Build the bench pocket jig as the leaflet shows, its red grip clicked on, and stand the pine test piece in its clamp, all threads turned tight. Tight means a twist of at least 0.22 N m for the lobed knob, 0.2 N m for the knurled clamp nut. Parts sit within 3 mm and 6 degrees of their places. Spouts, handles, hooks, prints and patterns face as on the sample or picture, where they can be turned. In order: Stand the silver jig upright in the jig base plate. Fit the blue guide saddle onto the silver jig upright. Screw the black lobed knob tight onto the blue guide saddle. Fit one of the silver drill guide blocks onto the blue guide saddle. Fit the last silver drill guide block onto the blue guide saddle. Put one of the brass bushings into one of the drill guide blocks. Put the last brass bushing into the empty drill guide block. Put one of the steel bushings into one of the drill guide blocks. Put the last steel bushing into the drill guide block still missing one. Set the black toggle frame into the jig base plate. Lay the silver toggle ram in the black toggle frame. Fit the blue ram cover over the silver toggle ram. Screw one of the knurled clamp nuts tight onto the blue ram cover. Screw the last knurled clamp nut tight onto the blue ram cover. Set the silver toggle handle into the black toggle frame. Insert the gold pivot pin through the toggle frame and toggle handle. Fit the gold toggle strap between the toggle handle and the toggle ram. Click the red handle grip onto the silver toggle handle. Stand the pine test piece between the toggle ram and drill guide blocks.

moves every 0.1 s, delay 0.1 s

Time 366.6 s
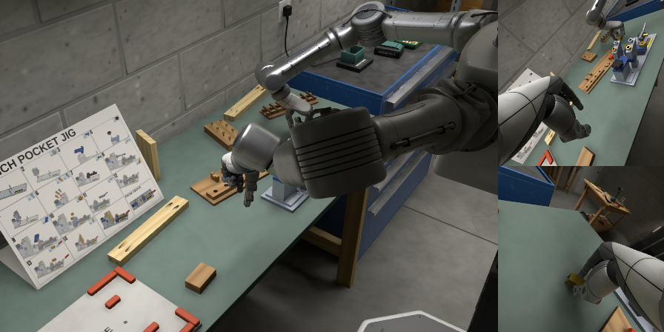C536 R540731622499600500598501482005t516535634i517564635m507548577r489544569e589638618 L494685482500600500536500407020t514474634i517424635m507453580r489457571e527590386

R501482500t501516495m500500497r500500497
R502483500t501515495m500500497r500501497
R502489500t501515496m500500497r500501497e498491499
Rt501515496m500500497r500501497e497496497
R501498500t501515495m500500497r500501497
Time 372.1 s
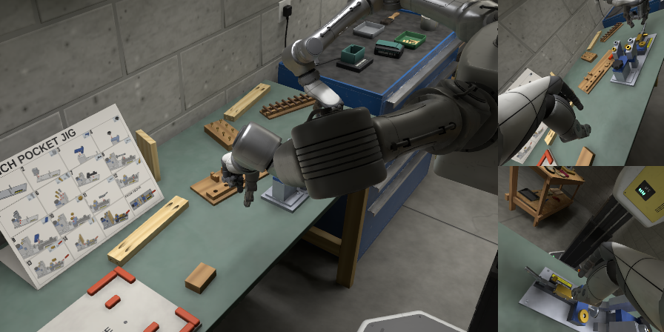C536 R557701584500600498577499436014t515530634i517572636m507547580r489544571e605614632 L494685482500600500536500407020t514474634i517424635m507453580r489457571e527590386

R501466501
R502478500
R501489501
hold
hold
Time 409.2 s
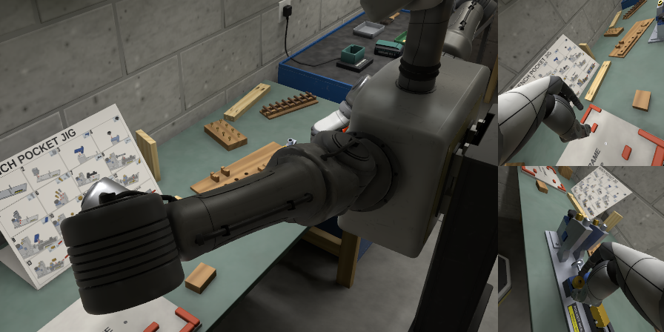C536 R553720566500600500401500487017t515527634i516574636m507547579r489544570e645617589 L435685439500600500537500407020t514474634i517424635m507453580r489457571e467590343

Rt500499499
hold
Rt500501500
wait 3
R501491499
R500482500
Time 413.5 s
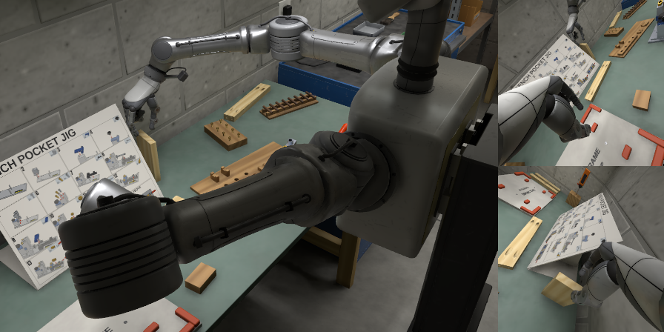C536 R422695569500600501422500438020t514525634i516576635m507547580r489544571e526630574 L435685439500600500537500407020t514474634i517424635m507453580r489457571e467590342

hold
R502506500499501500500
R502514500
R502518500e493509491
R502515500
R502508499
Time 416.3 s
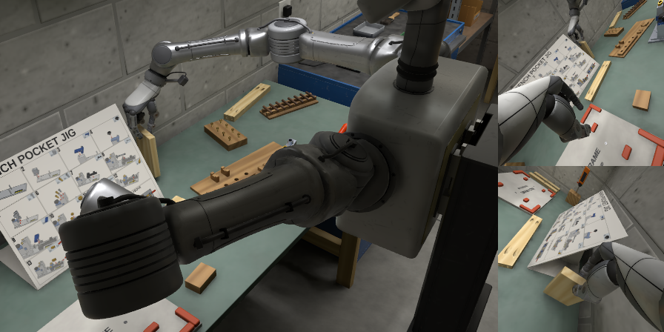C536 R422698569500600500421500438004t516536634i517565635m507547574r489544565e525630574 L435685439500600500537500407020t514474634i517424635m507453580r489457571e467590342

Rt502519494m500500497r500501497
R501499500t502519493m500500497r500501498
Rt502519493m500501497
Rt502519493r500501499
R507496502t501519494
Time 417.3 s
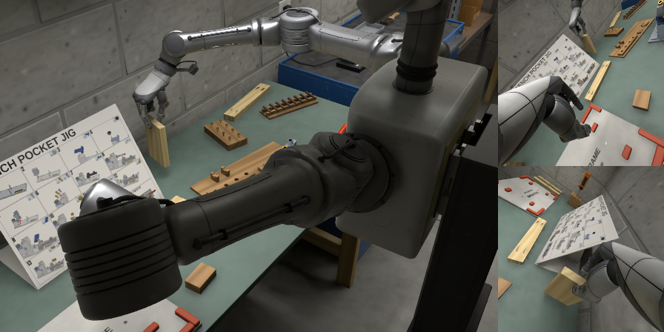C536 R429693573500600500422500437005t516536634i517565635m507549568r489546560e536626583 L435686439500600500537500407020t514474634i517424635m507453580r489457571e468591342

R559475527499497500500t501519494e552486529
R562479523499497499500t501519494e553488525
R565482517499496499500t501519494e555487521
R568486512499496499500t501519493e559486517
R569488506499496499500t501519493e559488513
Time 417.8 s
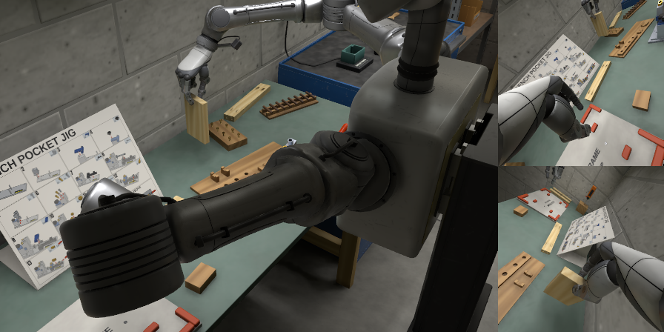C536 R459681587499600500426499433005t516536634i517565635m507549568r489546560e565618599 L435685439500600500537500407020t514474634i517424635m507453580r489457571e467590342

R570491501499497499500t501519493e561487508
R570494498499497499500t501519494e559488504
R570496496499497499500t501519494e559487499
R569496494499496499500t501519494e559484494
R569496493499496499500t501519493e557483490
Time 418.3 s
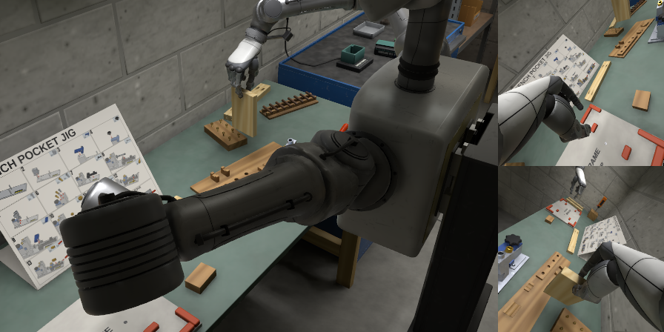C536 R498676589499600500430499429005t516536634i517565635m507549568r489546560e599610602 L435685439500600500537500407020t514474634i517424635m507453580r489457571e467590343

R568497491499496499500t501519493e556481486
R568499486499496499500t501519493
R560504475499496499500t501519494
R547509461499496499500t501519494
R529513452499496499500t501519494
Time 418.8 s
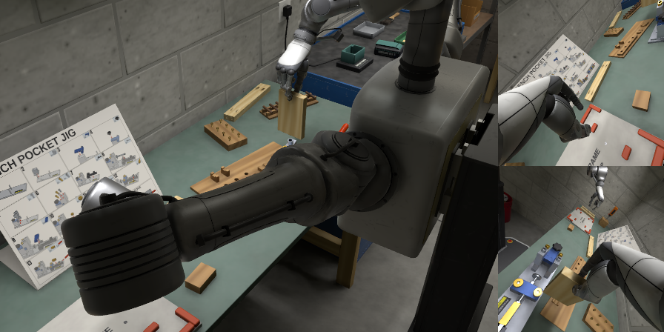C536 R532676582499600500435499424005t516536634i517565635m507549568r489546560e629600594 L435685439500600500537500407020t514474634i517424635m507453580r489457571e467590343

R511516449499497499500t501519493
R500516458499498499500t501519493
R496515472t501519493
R497510486t501519494
R500504494t501519494
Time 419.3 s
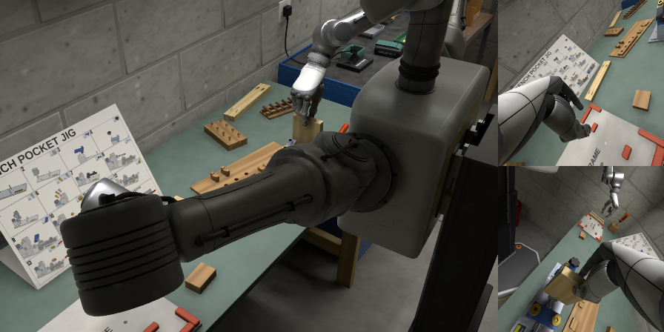C536 R538684561500600499438499421005t516536634i517565635m507549568r489546560e631600594 L435685439500600500537500407020t514474634i517424635m507453580r489457571e467590343

R502500498t501519494
Rt501519493
Rt501519493
Rt501519493
R500499500t501519494
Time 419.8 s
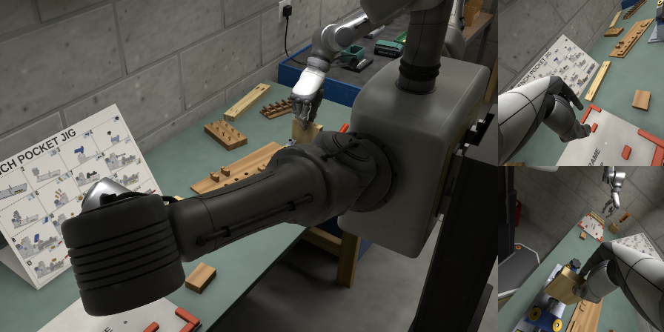C536 R538686559500600499438499421005t516536634i517565635m507549568r489546560e630601594 L435685439500600500537500407020t514474634i517424635m507453580r489457571e467590343

R499499500t501519494
Rt501519494
Rt501519493
Rt501519493
Rt501519493
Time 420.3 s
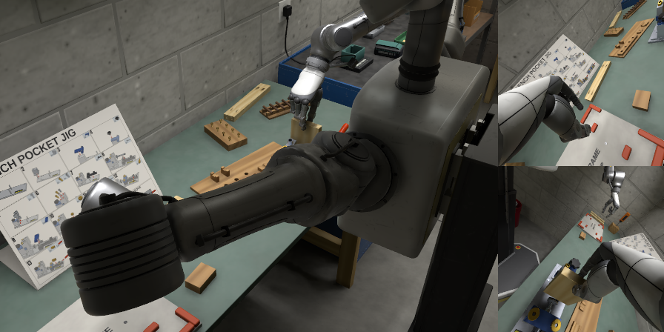C536 R537686559500600499438499421005t516536634i517565635m507549568r489546560e630602594 L435685439500600500537500407020t514474634i517424635m507453580r489457571e467590343

R501500500500500501500t501519494
R503502501498499502500t501519494
R504504502496499504500t501519494
R504506502496500504500t501519493
R503507501t501519493
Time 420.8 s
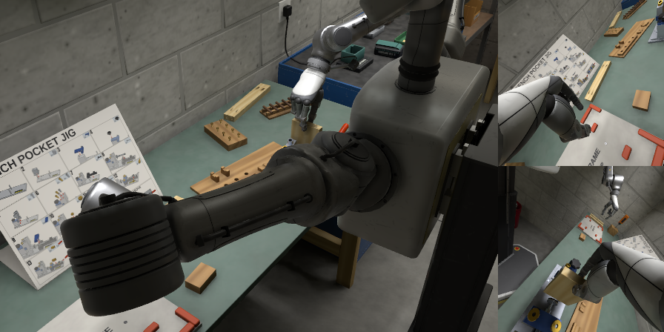C536 R538687560497600496439495421005t516536634i517565635m507549568r489546560e631602594 L435685439500600500537500407020t514474634i517424635m507453580r489457571e467590343

R501507499500500500500t501519493
R499507498502500499500t501519494
R498507496503500498500t501519494
R498506495503500498500t501519494
R498507496503500498500t501519493
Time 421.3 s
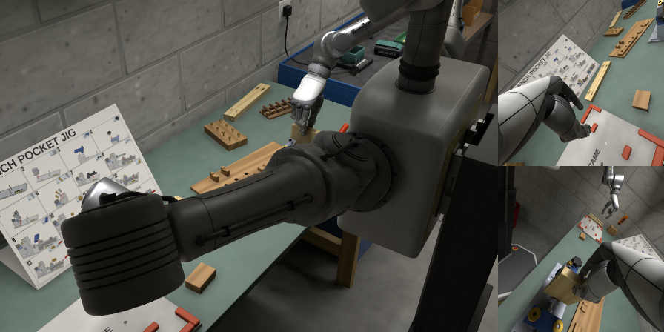C536 R538691560497600496439495421005t516536634i517565635m507549568r489546560e630604595 L435685439500600500537500407020t514474634i517424635m507453580r489457571e467590343

R499508497t501519493
R500509498t501519493
R501509499t501519494
R501509499501500500500t501519494
R501509499t501519494
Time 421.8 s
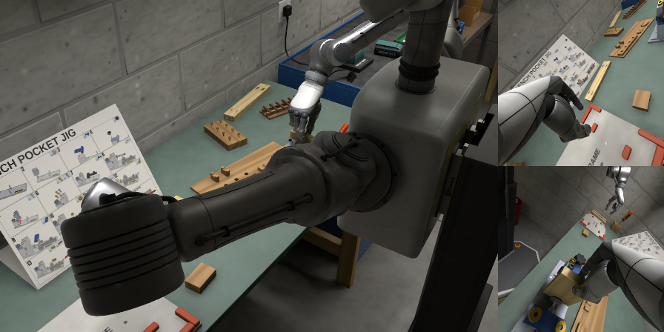C536 R537696558499600499439498421005t516536634i517565635m507549568r489546560e627607596 L435685439500600500537500407020t514474634i517424635m507453580r489457571e467590343

R501508499t501519493e494504502
R500507499t501519493e493503502
Rt501519493
R501500499t501519494
Rt501519494
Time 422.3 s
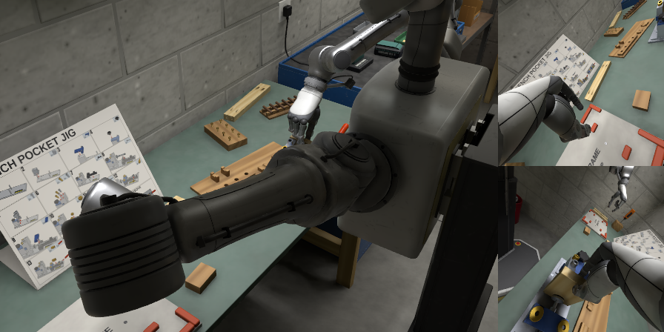C536 R537700558499600499439499421005t516536634i517565635m507549568r489546560e625609597 L435685439500600500537500407020t514474634i517424635m507453580r489457571e467590343

Rt501519494
Rt501519493
R501500500t501519493
Rt501510497i502490497
Rt500500501i500499500
Rt500499500i500501500
hold
Rt500500499i500501499
Rt500499500i500501500
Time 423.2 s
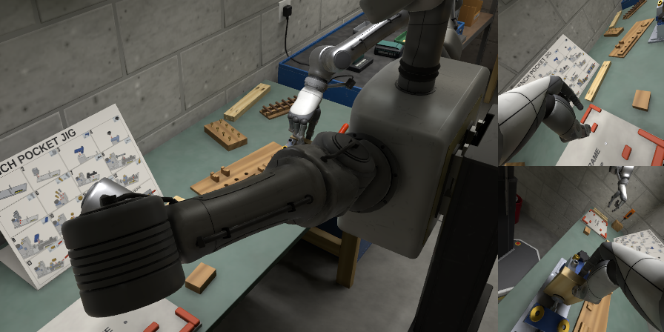C536 R537700558499600499439499421009t516534634i517567635m507549568r489546560e626609597 L435685439500600500537500407020t514474634i517424635m507453580r489457571e467590343

Rt499496500i499505500m500500501r500500501
Rt499495500m500500502r500498505
Rt500497500i500503500m500498507r500499506
Ri500501500m500498509r500499506
Rm500500505r500499506
Rm500501504
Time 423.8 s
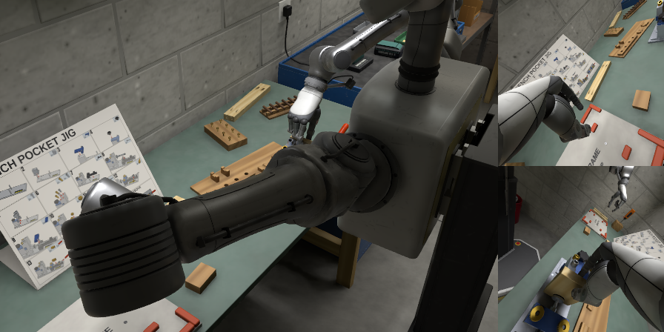C536 R537700558499600499439499421014t515529634i516572636m507547574r489545566e626609597 L435685439500600500537500407020t514474634i517424635m507453580r489457571e467590343

R501495499m500500502r500499503
R501488499m500500502
R501477499m499500502
R501464500
R501455500m500500502
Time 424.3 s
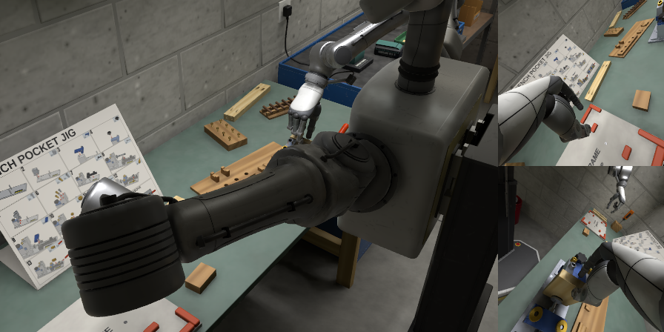C536 R537695558499600499439499421015t515529634i516572636m507547578r489543571e627606596 L435685439500600500537500407020t514474634i517424635m507453580r489457571e467590343

R501453499
R501459499m500500501
R500470499
R500482500
hold
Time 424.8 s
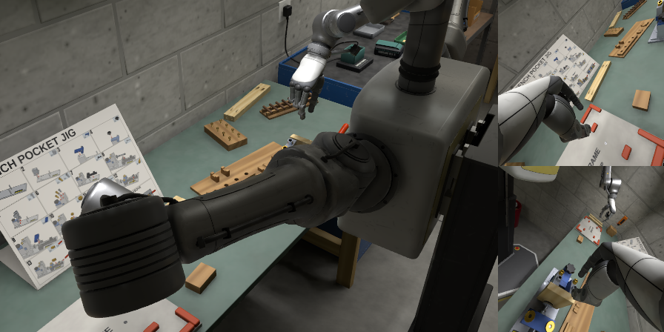C536 R537674558499600500439499421015t515529634i516573636m507547580r489543571e633597592 L435685439500600500537500407020t514474634i517424635m507453580r489457571e467590343

hold
hold
hold
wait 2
R502499499
hold
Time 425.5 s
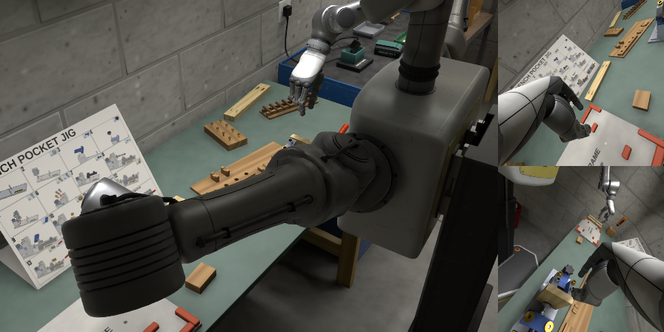C536 R537673558499600499439499421015t515529634i516573636m507547580r489543571e633597592 L435685439500600500537500407020t514474634i517424635m507453580r489457571e467590343

hold
hold
hold
hold
hold
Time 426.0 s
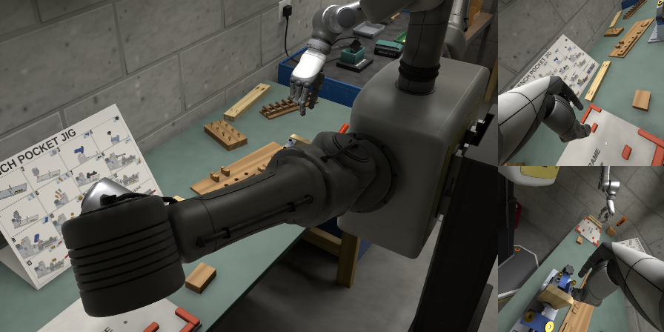C536 R537673558499600499439499421015t515529634i516573636m507547580r489543571e633596591 L435685439500600500537500407020t514474634i517424635m507453580r489457571e467590343

hold
hold
hold
hold
hold
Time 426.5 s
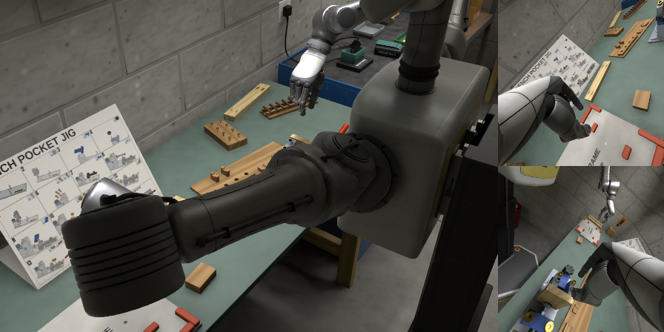C536 R537673558499600499439499421015t515529634i516573636m507547580r489543571e633596591 L435685439500600500537500407020t514474634i517424635m507453580r489457571e467590343

done
